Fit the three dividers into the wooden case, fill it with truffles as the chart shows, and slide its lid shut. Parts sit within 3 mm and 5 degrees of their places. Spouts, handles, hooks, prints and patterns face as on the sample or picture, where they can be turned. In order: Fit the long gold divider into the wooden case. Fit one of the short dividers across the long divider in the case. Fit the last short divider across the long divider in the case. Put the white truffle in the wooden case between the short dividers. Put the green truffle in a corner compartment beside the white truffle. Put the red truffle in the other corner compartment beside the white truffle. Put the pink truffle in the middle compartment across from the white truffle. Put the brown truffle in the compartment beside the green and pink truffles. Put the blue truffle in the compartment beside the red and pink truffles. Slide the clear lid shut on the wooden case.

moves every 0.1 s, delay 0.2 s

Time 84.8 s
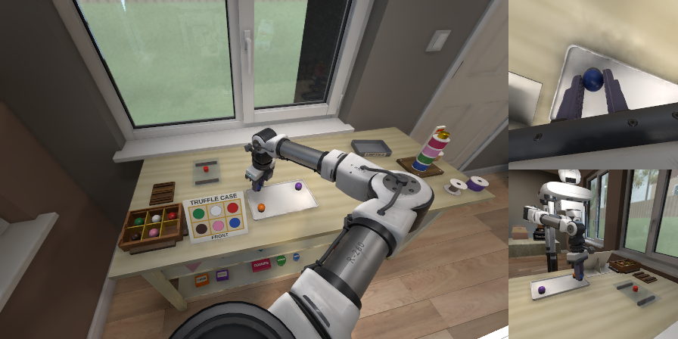C543 R502639385492599506563500578026e560568313

R436488494499483498500
R437491486499483498500
R438492479499483499500
R441493473500483499500
R443494469500484498500
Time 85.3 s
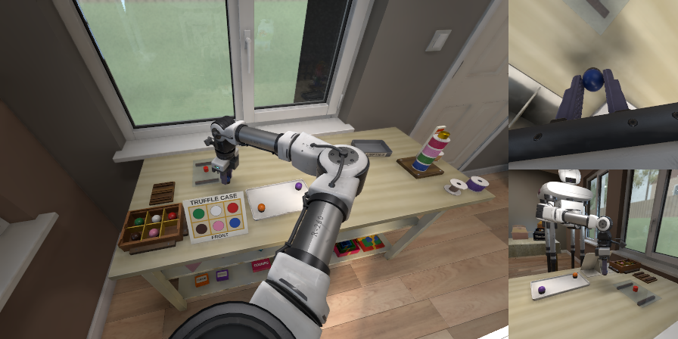C543 R469634384494600503536499593027e541565326

R446495464499484498500
R449497459499483498500
R455500454500483498500
R461502449500483498500
R474505446499484499500
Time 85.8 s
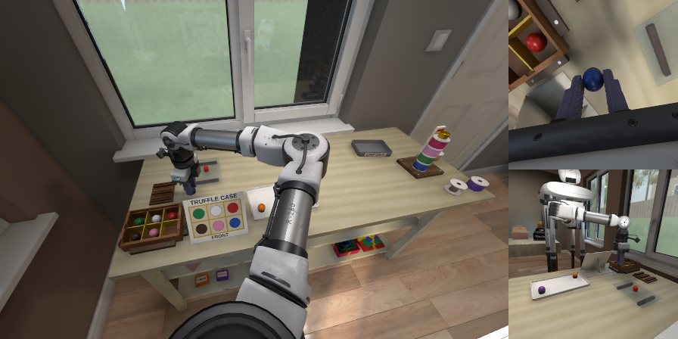C543 R441631365497600501507499600027e524563333

R487508447499485499500
R499508458500489499500
R504506472500493499500
R504503487
R502501496499499500500
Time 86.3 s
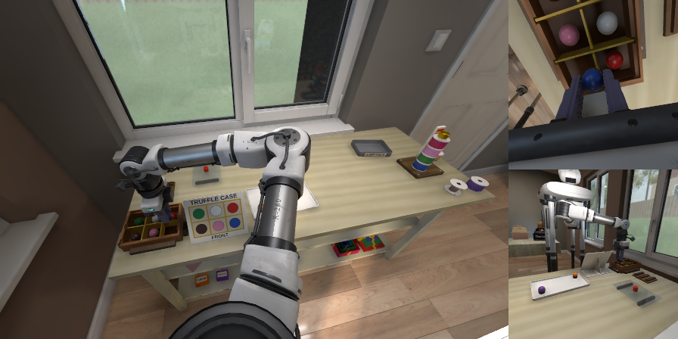C543 R432634342500600501483499598027e520562334

hold
hold
R500507501
R500513500
R500517500
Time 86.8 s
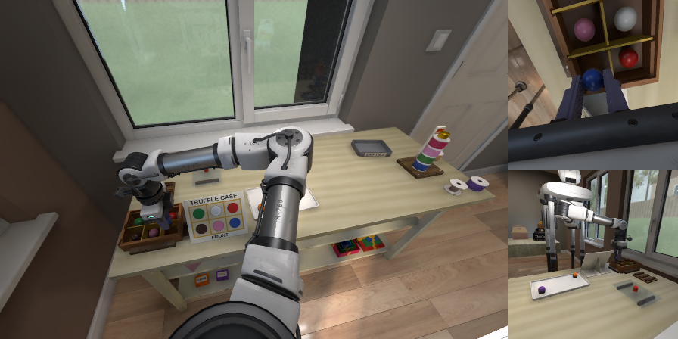C543 R433635338500600500480500598027e521562334

R500517500
R500517500
R500516500
R500512500
R500509501
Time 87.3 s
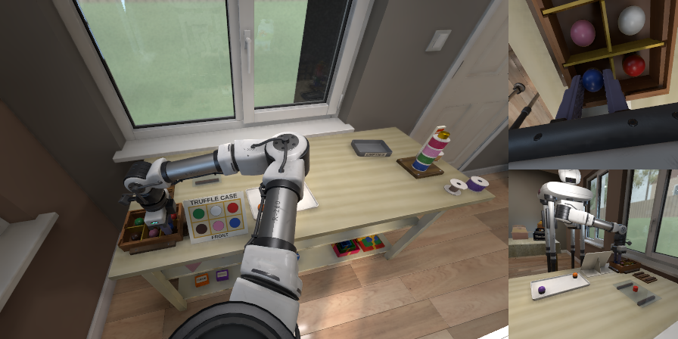C543 R433644338500600500480500598027e520567335

hold
hold
hold
R500500499
hold
hold
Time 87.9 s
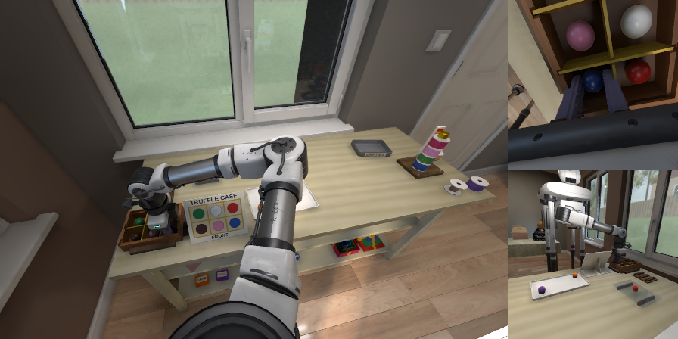C543 R433647339500600500480500598027e520568335

hold
R500500500500500500510
R500500500500500500503
hold
hold
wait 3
